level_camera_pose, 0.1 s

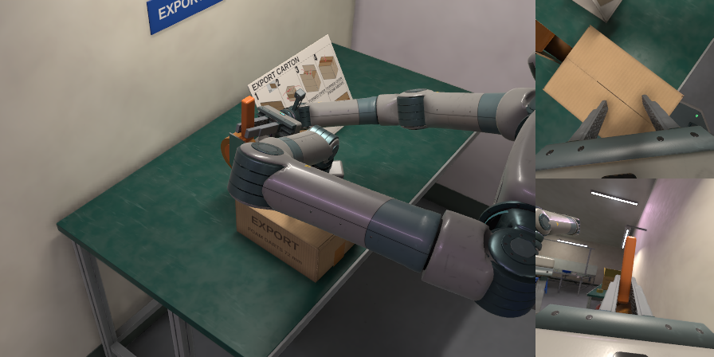R -59 926 1297, -63 -31 -71, -74 -4 67, 22. L 113 1065 1156, -2 97 26, 100 0 7, 80. Base. Camera 1204, 0 64 77, 100 0 0
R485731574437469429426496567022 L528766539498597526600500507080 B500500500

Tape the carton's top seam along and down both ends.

R485724574437469429426500567000 L528768539499597526600500506080
